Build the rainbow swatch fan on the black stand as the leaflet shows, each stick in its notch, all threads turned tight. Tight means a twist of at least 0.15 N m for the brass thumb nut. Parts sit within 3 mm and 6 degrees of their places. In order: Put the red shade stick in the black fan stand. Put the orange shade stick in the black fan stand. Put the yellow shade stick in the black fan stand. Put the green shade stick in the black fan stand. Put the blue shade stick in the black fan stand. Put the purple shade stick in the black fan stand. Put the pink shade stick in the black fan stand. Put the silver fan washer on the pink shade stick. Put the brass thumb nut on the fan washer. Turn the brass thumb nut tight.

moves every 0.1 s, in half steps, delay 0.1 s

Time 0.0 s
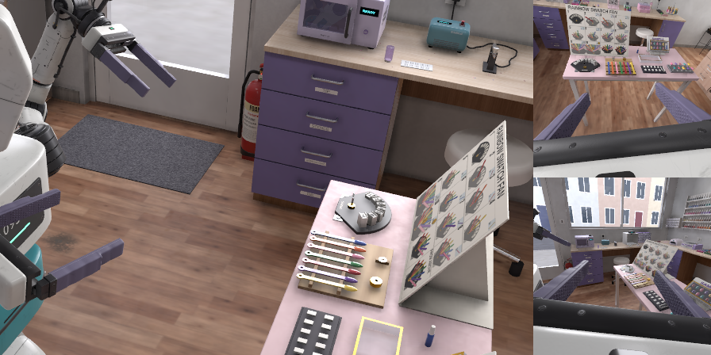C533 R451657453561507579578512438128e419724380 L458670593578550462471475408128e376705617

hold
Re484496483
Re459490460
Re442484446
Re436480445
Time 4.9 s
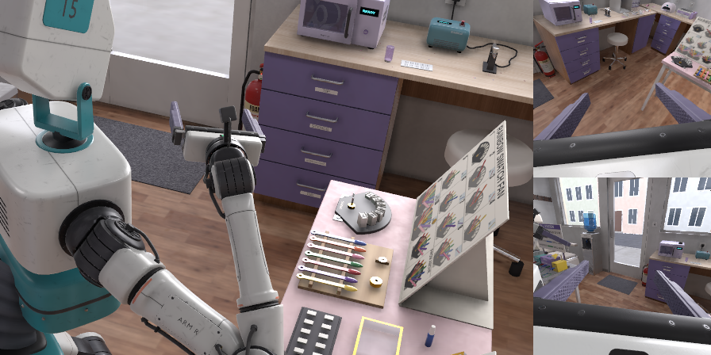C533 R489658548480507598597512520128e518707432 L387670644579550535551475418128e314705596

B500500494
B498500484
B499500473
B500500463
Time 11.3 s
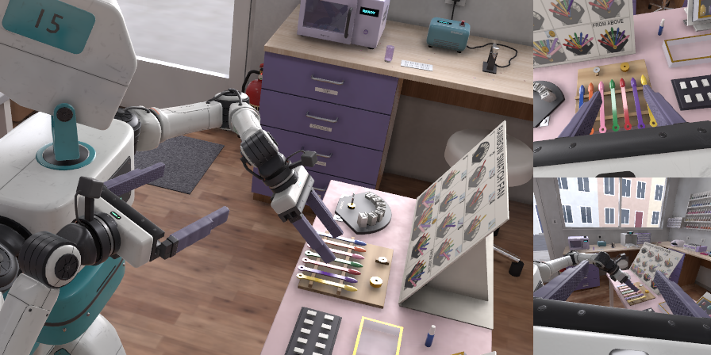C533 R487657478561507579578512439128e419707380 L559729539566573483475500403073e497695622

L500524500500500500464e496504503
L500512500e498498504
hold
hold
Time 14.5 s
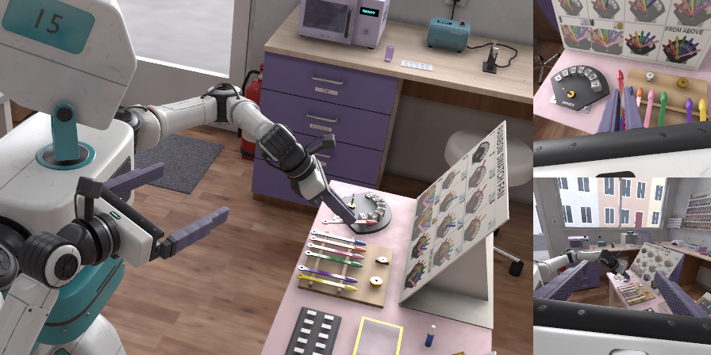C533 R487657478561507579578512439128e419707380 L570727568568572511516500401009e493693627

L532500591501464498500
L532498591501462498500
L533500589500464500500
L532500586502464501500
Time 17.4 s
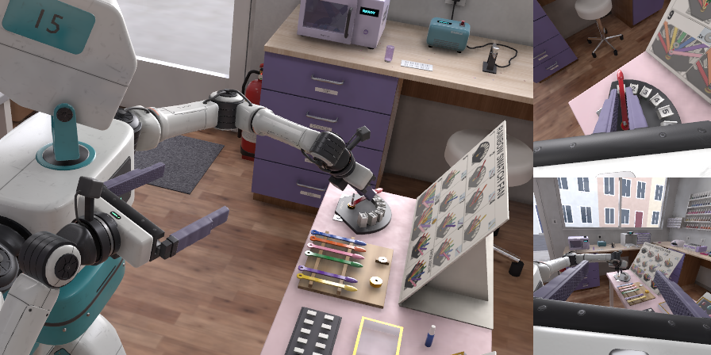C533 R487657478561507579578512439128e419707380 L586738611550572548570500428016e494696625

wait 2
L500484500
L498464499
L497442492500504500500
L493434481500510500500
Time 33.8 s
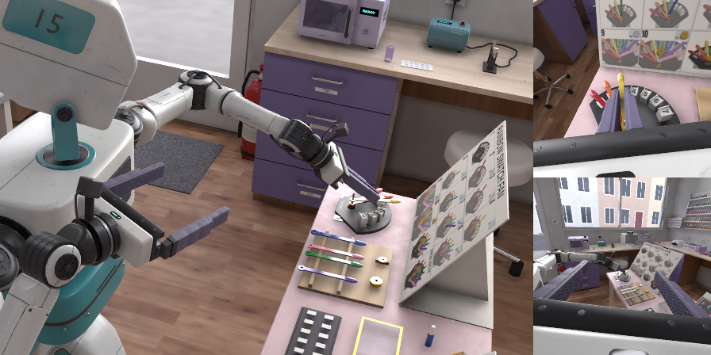C533 R487657478561507579578512439128e419707380 L590735602580560506508500400009e474692640

L500508500499500502507
hold
L500500500
hold
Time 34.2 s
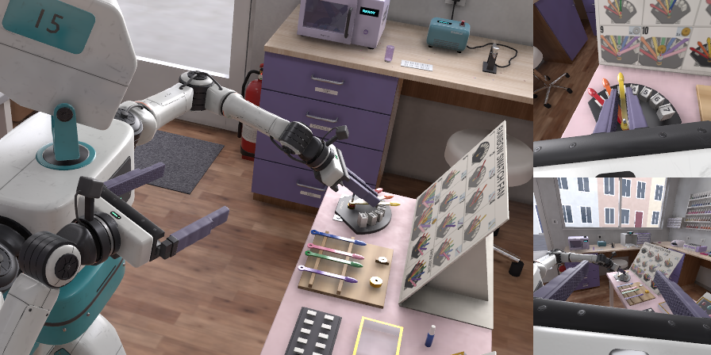C533 R487657478561507579578512439128e419707380 L590737602579560506508499400016e474693640

hold
L500484500
L499466497
L492448485501502498500
L484444468501504498500
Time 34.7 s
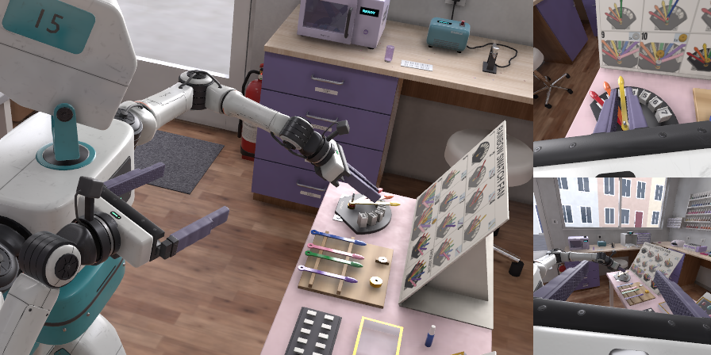C533 R487657478561507579578512439128e419707380 L589732601579560506508499400016e474692640

L471464444500510500500
L460490421500514500500
L454506411501514498500
L454508407499514497500
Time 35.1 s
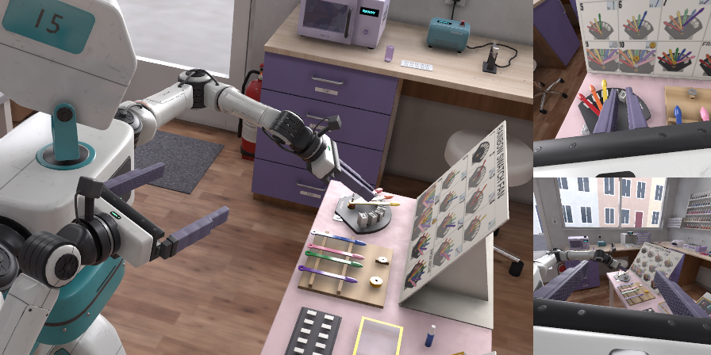C533 R487657478561507579578512439128e419707380 L582726587580560500500500400016e474691640

L455508410498516499500
L455508410500516500500e520502490
L453506409501516498500
L453506409501516498500
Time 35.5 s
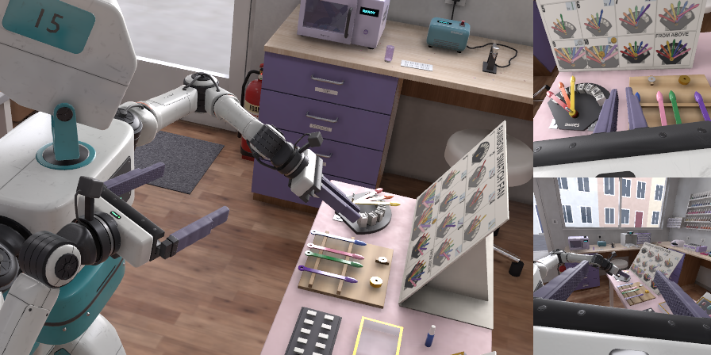C533 R487657478561507579578512439128e419707380 L572727568581558491488500401016e477693638

L456508412498514499500
L459508418498514499500
L467518435500512500500
L477528456500508500500
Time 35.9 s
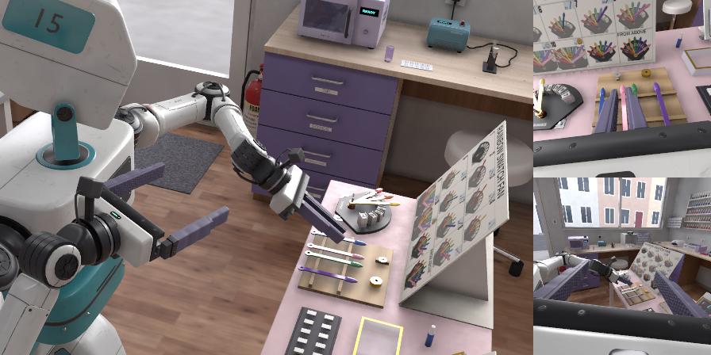C533 R487657478561507579578512439128e419707380 L562729549580557482478500402016e484696634

L489526477
L496520494
L498512499
hold
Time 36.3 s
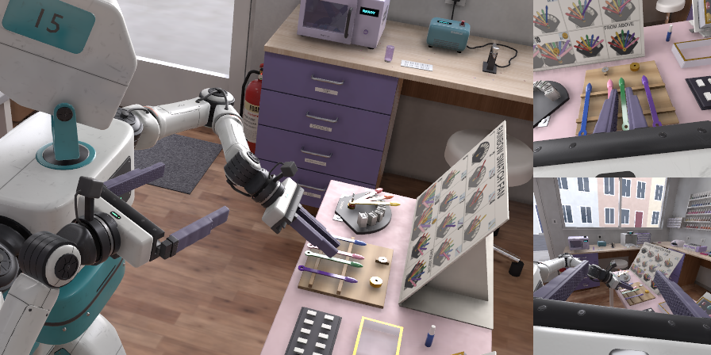C533 R487657478561507579578512439128e419707380 L560734545579557480476500403016e487699631

hold
hold
L500508500e499496502
L500516500e499498502
L502516501
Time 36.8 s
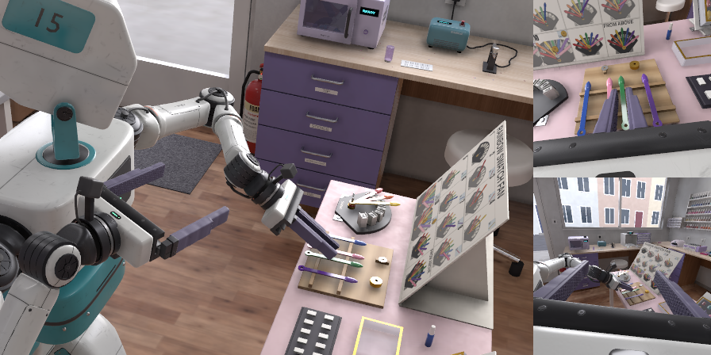C533 R487657478561507579578512439128e418707380 L560736545579558480476500403016e487698631

L502512501
L500506500
hold
hold
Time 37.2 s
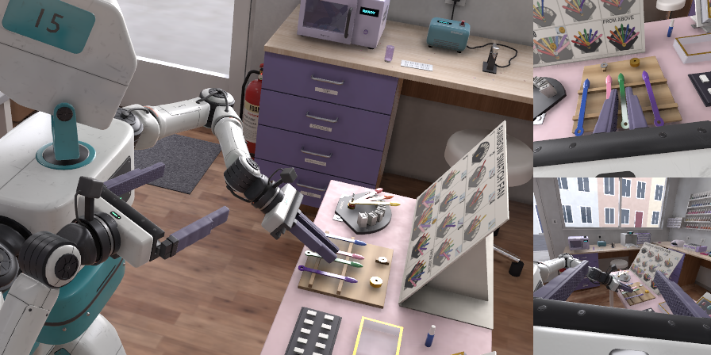C533 R487657478561507579578512439128e418707380 L560738545579557480476500403016e487699631

L500500500500500500484
hold
hold
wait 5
L500482500
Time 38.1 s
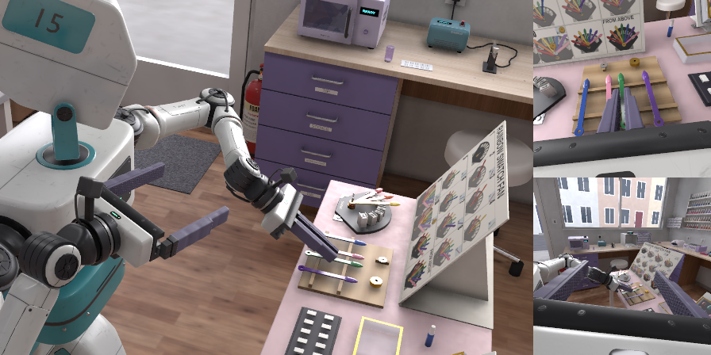C533 R487657478561507579578512439128e418707380 L560738545579557480476500403009e487699631

L503464504
L512448521
L524446543500502500500
L536462568
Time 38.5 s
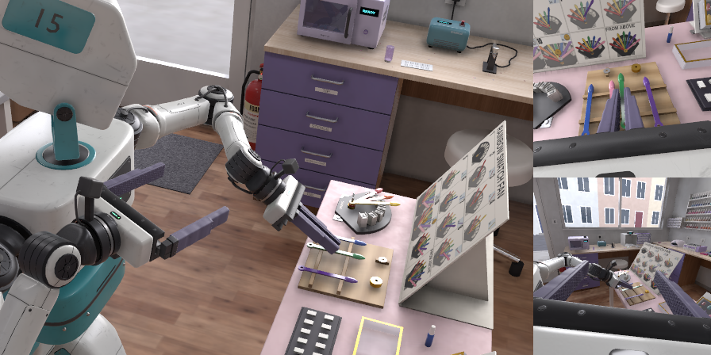C533 R487657478561507579578512439128e418707380 L561731547579557480476500403009e486697632

L546486584
L552500591
L552500591
L550500590500502500500
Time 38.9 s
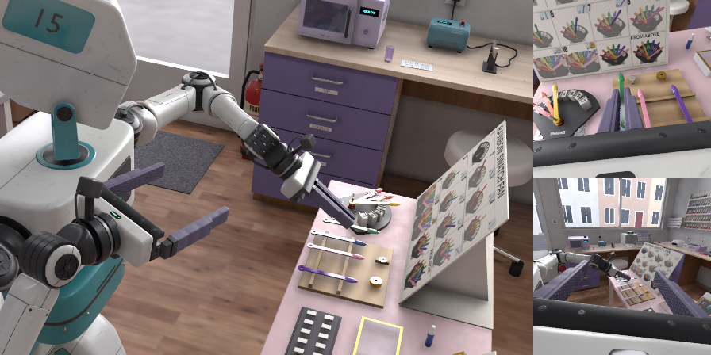C533 R487657478561507579578512439128e418707380 L571726564579557479475500403009e475692640

L549502592
L548500590
L546500584
L541500573
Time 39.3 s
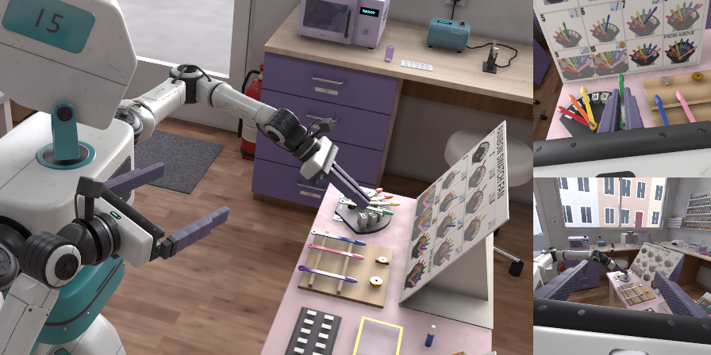C533 R487657478561507579578512439128e418707380 L581726583579558478474499404009e468690643

L532502558501502498500
L520508536
L509512518
L502510505
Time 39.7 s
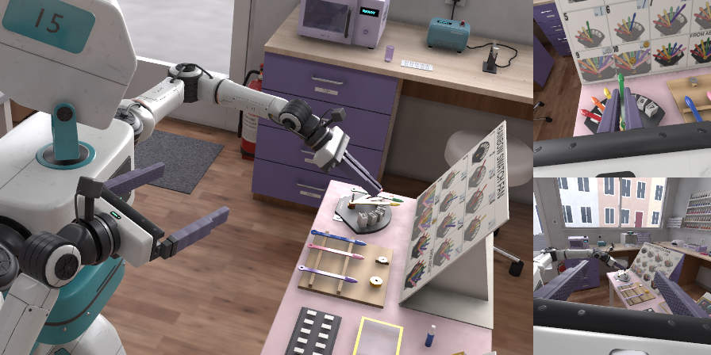C533 R487657478561507579578512439128e418707380 L589727596579557477473499404009e467690643

hold
hold
hold
L501506498502498501500
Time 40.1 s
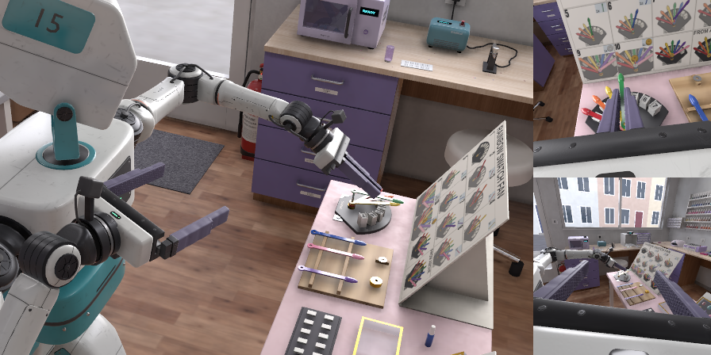C533 R487657478561507579578512439128e418707380 L589728597579557478473500404009e467690643

L501512498
L500516500
L500520500
L500524500
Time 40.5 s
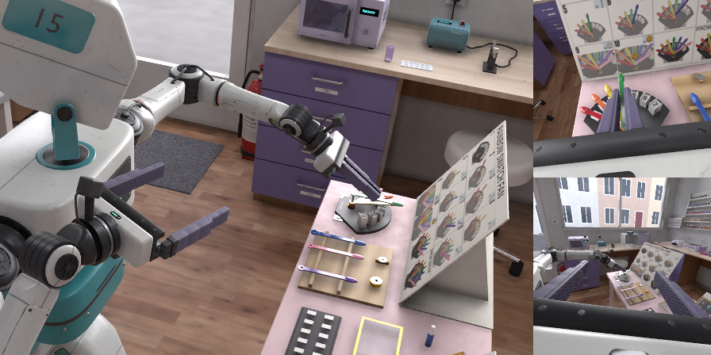C533 R487657478561507579578512439128e418707380 L589731597579557479474500404009e468690643

L500524500
L500518500
L500516500499500502510
L500508500500500500507
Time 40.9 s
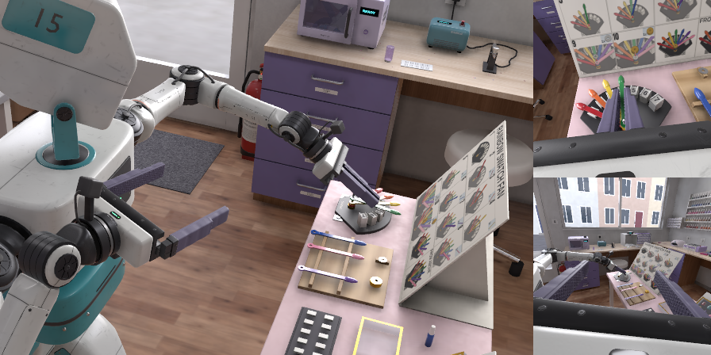C533 R487657478561507579578512439128e418707380 L589735597579557479474500404009e468691643

hold
L500504500499500502500
hold
hold
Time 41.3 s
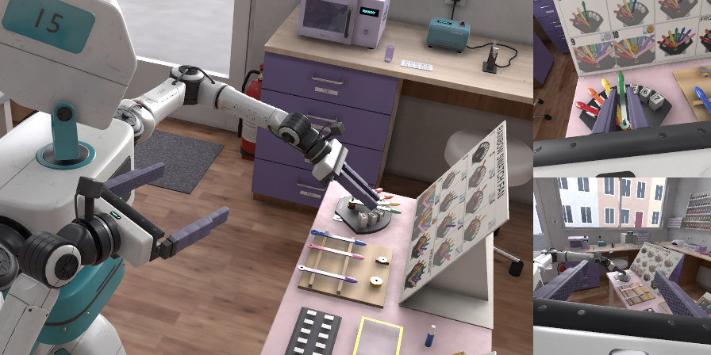C533 R487657478561507579578512439128e418707380 L589736597579558478474500404015e468691643

hold
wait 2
L500484500
L499466497
L489452486
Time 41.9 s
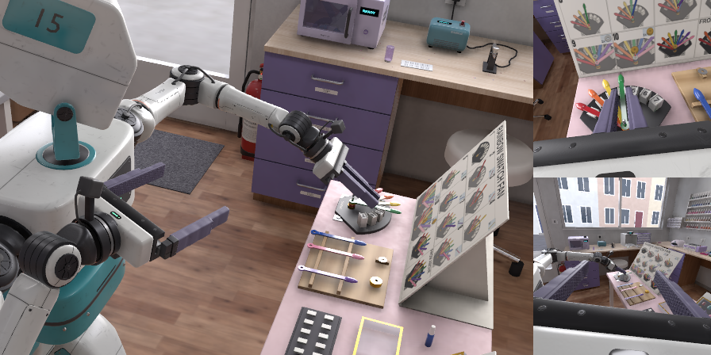C533 R487657478561507579578512439128e418707380 L589734597579558478474500404016e468691643

L476452471
L461470448500498500500
L447498430
L441510423
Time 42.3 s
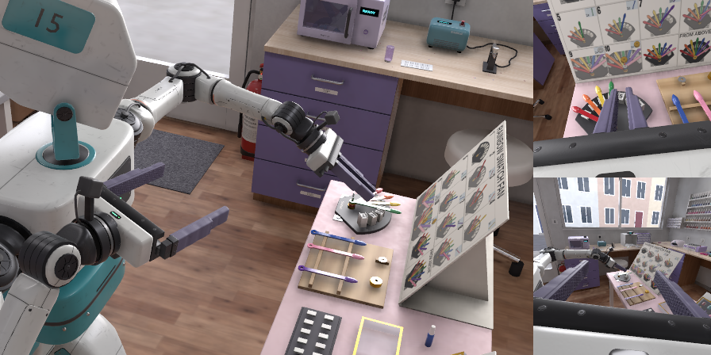C533 R487657478561507579578512439128e419707380 L582726588579558479474500403016e467689644

L441510423500498500500
L443510424
L446512428
L458522444
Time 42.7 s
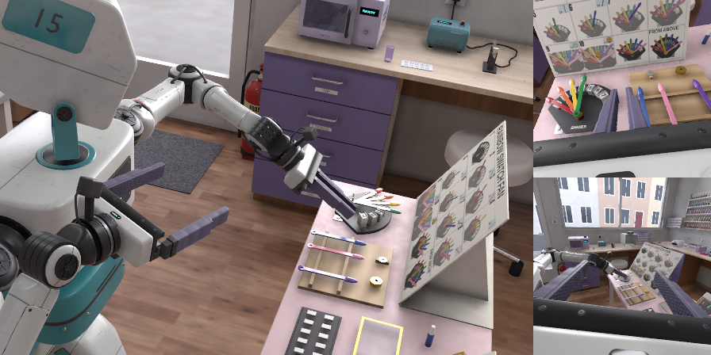C533 R487657478561507579578512439128e419707380 L570728572579557480476500403016e468690643

L472528462500500500500e519506493
L485528480e511500496
L495520493
hold
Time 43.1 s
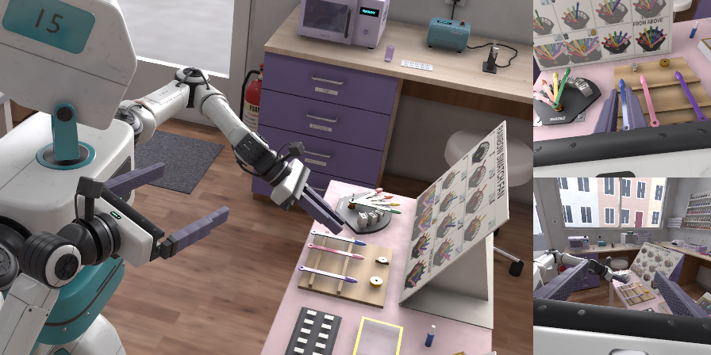C533 R487657478561507579578512439128e419707380 L564733565580557480476500403016e471692642

L500504500
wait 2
L502508501
L502516501
L500518500
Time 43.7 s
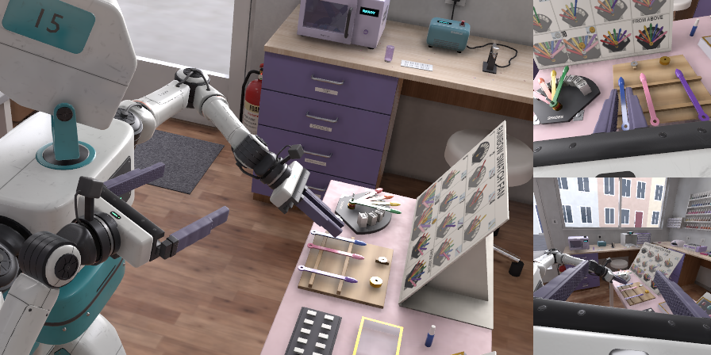C533 R487657478561507579578512439128e419707380 L564735565579557480476500403016e471692642

L500512500
L500506500
hold
hold
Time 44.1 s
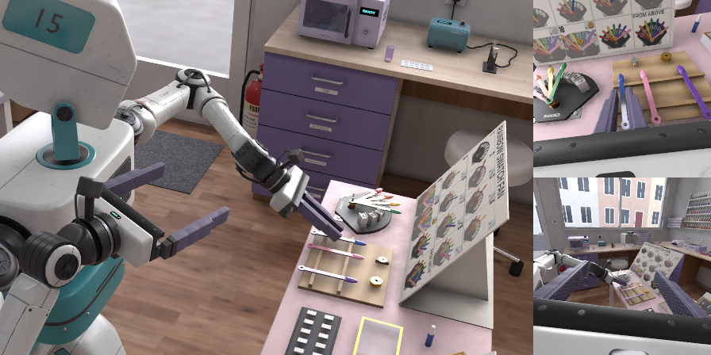C533 R487657478561507579578512439128e419707380 L564738565579557480476500403016e471692642

L500500500500500500484
hold
hold
hold
hold
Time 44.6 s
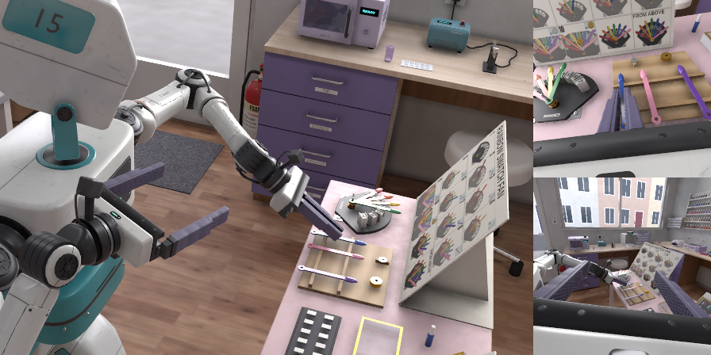C533 R487657478561507579578512439128e419707380 L564738565579557480476500403009e471692642

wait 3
L500482500
L503464504500502500500
L515450520499508502500
L532446540500514500500
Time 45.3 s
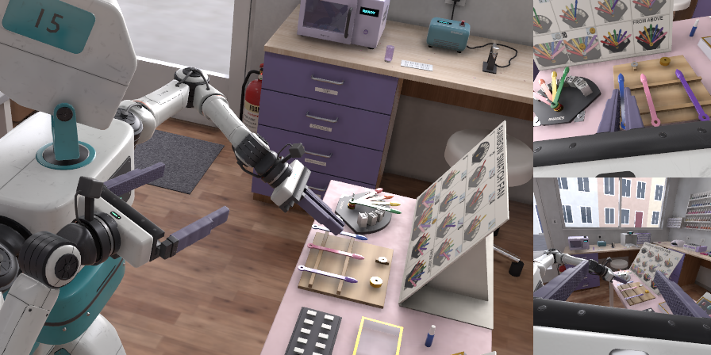C533 R487657478561507579578512439128e419707380 L565733565579558479474500403009e471692642

L548464556500524500500
L558488570500528500500
L561496576498528499500
L558500572501528498500
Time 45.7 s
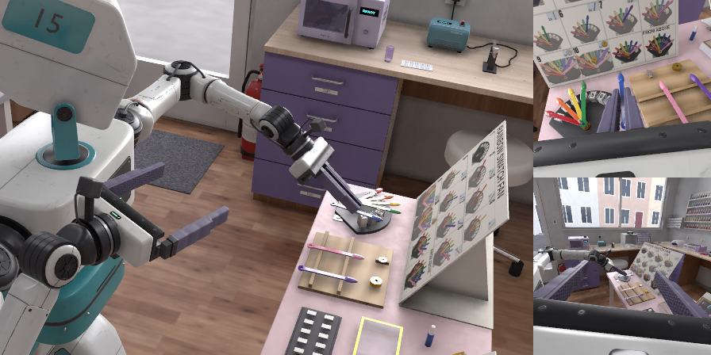C533 R487657478561507579578512439128e418707380 L576727578574558466458499409009e465689644

L550500562501524498500
L538502549501520498500
L525506532501512498500
L513512515500506500500
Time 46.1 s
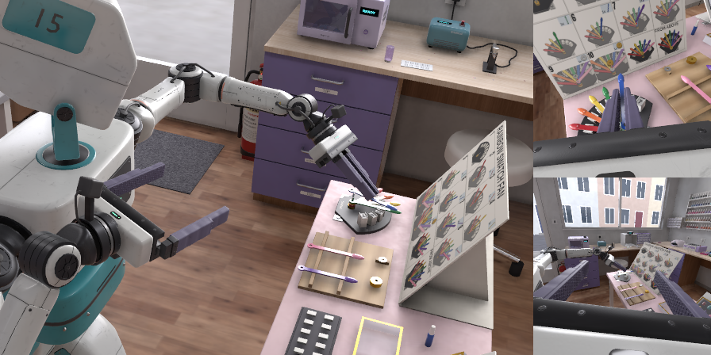C533 R487657478561507579578512439128e418707380 L586727591568557454444500417009e468690643

L504510506
L501506503
hold
hold
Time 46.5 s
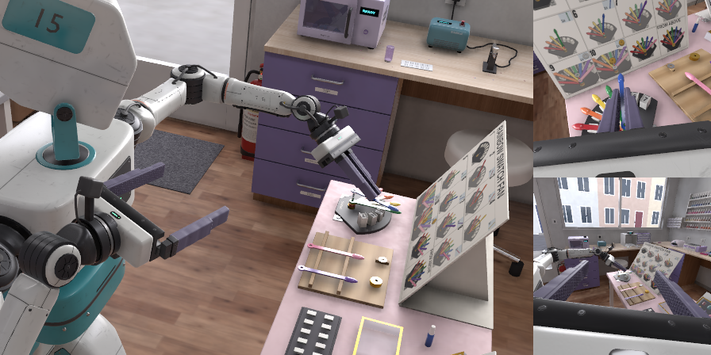C533 R487657478561507579578512439128e418707380 L587728592567557453442499418009e469690643

hold
L499506497
L501514498
L501522498
L500526500
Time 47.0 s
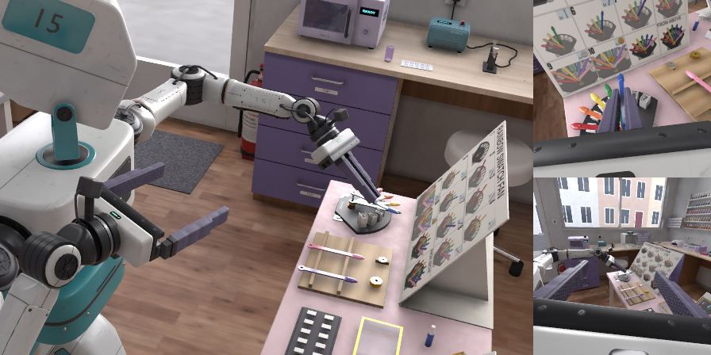C533 R487657478561507579578512439128e419707380 L587730592567557453442500418009e469690643

L500524500
L500518500502500501510
L500512500502500501507
hold
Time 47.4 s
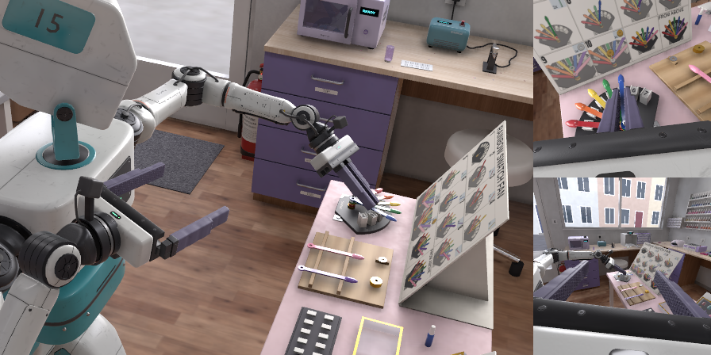C533 R487657478561507579578512439128e419707380 L587735592567558453442500418009e469691642

hold
L500500500
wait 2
L500482500
L497464496
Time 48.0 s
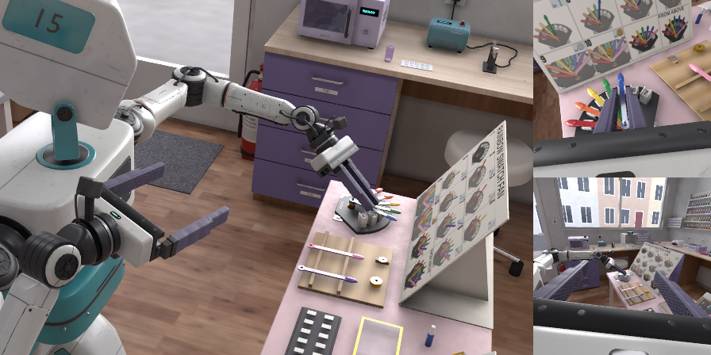C533 R487657478561507579578512439128e419707380 L587735592567558453442500418016e469691642

L487454476500496500500
L478458454500492500500
L465476430501488503500
L458496416501486503500
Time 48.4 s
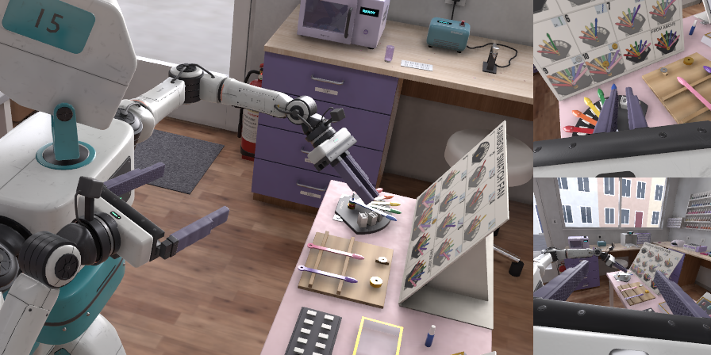C533 R487657478561507579578512439128e419707380 L583726585568558456446500416016e468690643

L455506408501484503500
L454508407499484502500
L455506410499484502500
L455506410501484503500e551510476
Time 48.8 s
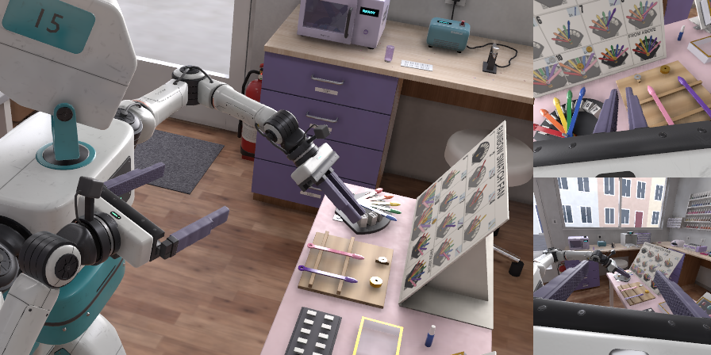C533 R487657478561507579578512439128e419707380 L573727565572560464456500410016e470690642

L456506410501482503500e566512463
L456506410499482502500e573518455
L456506412499484502500e580520441
L457506418499484502500e580522430
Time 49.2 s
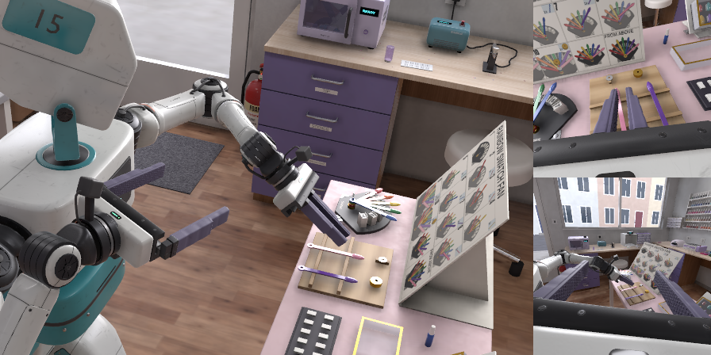C533 R487657478561507579578512439128e419707380 L563728546575561474468500405016e483694634

L464518432501488503500e569520431
L474526452501492503500
L486526473500496500500
L495522491500498500500
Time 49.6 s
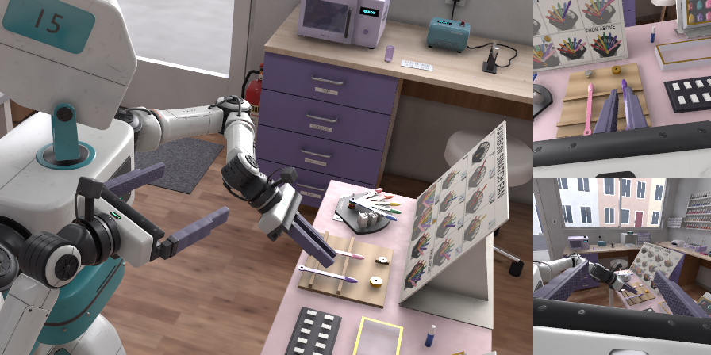C533 R487657478561507579578512439128e418707380 L556732532576562481475500403016e498698621

L500514500
hold
hold
hold
L500508500
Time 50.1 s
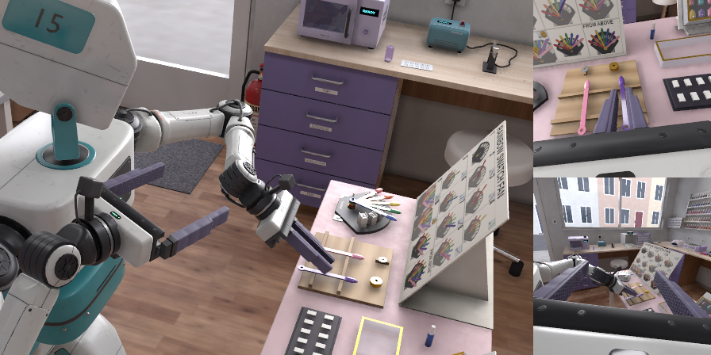C533 R487657478561507579578512439128e418707380 L556735532576562481476500403016e498700619

L498516499
L498518499
L500512500
hold
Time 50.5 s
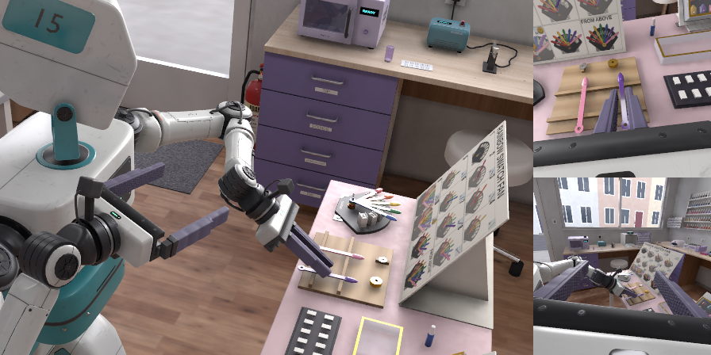C533 R487657478561507579578512439128e418707380 L556738532576562481476500403016e498701619

L500502500
L500502500500500500484
hold
hold
hold
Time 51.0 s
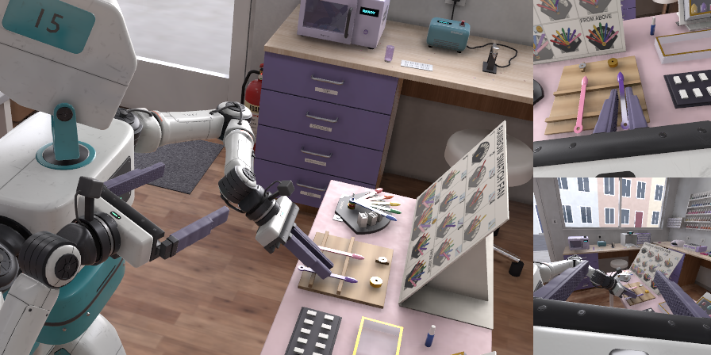C533 R487657478561507579578512439128e418707380 L556738532576562481476500403016e498701620

hold
hold
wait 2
L500482500
L501464503500502500500
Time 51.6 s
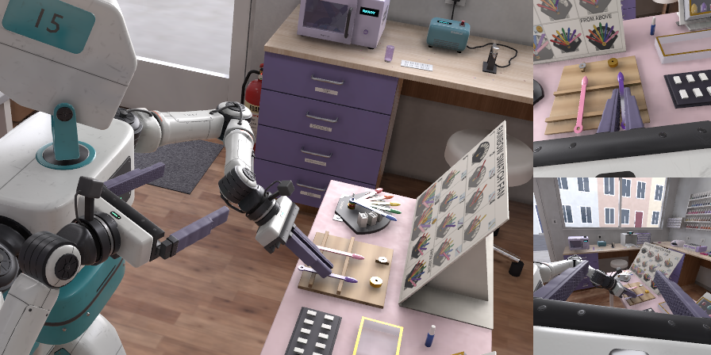C533 R487657478561507579578512439128e418707380 L556738532576562481476500403009e498701620

L509448518500508500500
L519444538500514500500
L531464561499522502500
L537488575500528500500
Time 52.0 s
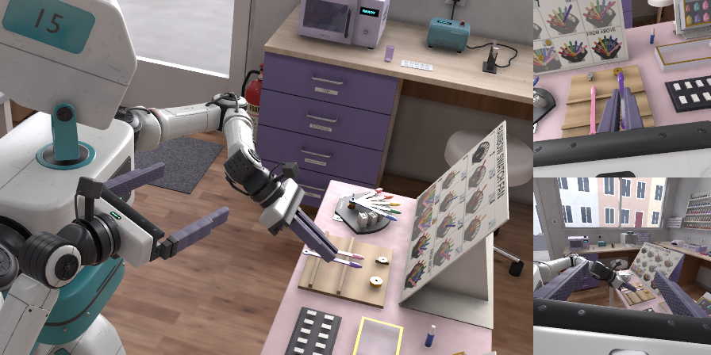C533 R487657478561507579578512439128e418707380 L558728536575562477471500404009e494696625

L542498584500532500500
L542502584500532500500
L542500584500532500500
L542500584501532498500
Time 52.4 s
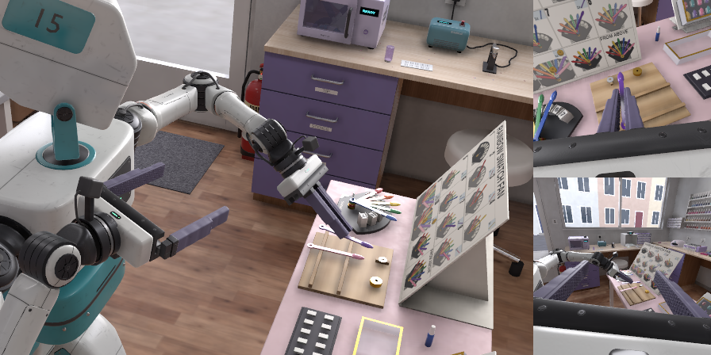C533 R487657478561507579578512439128e418707380 L567727553568562461450500413009e476691639

L539498585501530498500
L539500585500530500500
L538500583500530500500
L535500575501530498500
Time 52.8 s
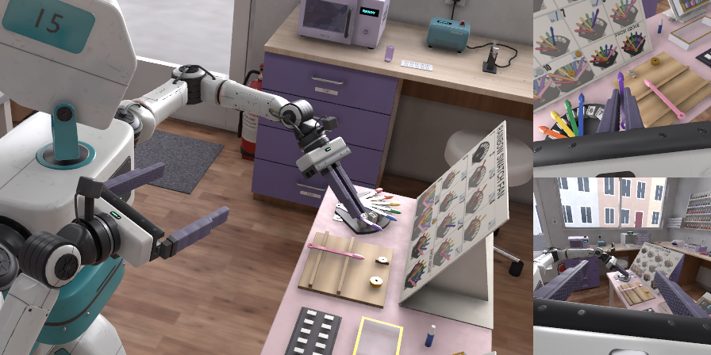C533 R487657478561507579578512439128e418707380 L576727573557562446432499427009e470690642

L530500563501526498500
L522502551501520498500
L516508532501512498500
L507512517e513498495
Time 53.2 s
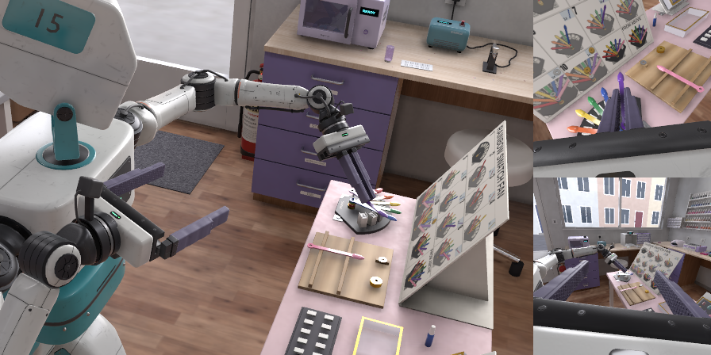C533 R487657478561507579578512439128e418707380 L582727587546561436419500441009e477692639

L502510505502502501500
hold
L500502500
hold
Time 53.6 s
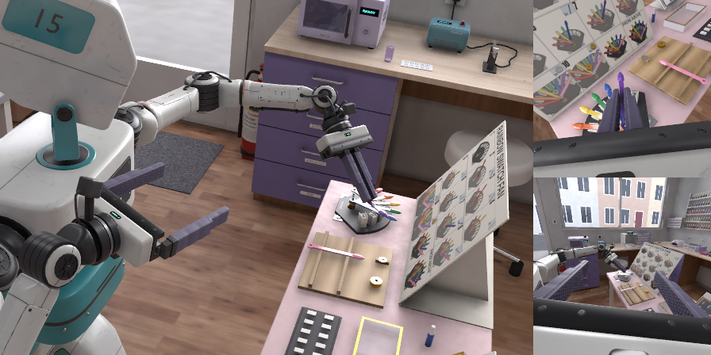C533 R487657478561507579578512439128e419707380 L583728589544562435417500444009e479692638

hold
L500506500
L500514500
L500520500
L500524500
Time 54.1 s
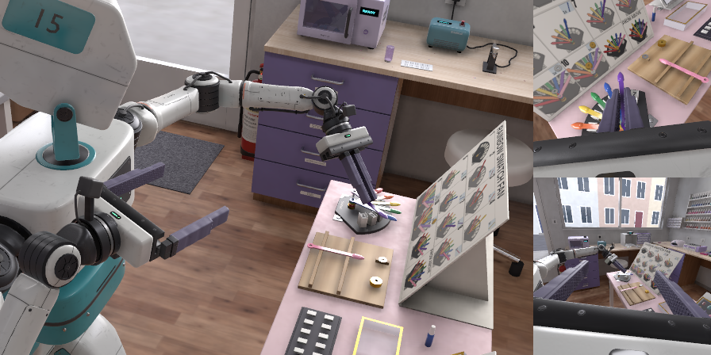C533 R487657478561507579578512439128e419707380 L583730589544562435417500444009e479693638

L500522500
L500516500500500500510
L500508500500500500507
hold
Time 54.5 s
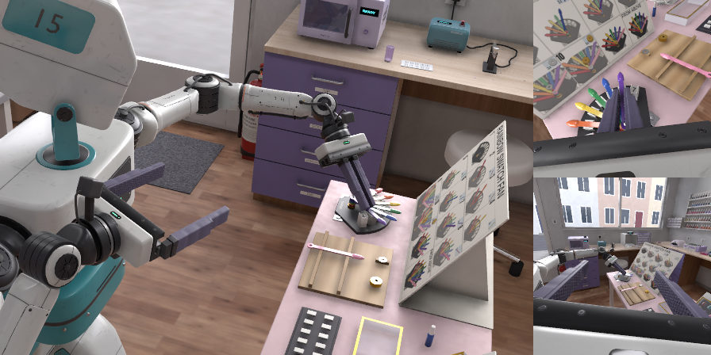C533 R487657478561507579578512439128e419707380 L583734589544562435417500444009e478694638

hold
hold
hold
hold
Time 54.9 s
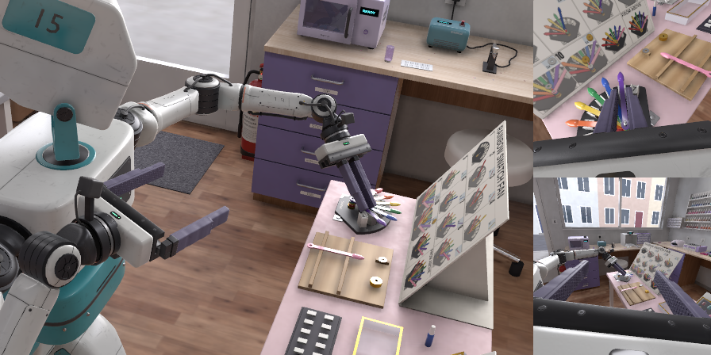C533 R487657478561507579578512439128e419707380 L583735589545562435417500444016e478694638

L500482500
L497464496500498500500
L490458480501488503500
L481464462501478503500
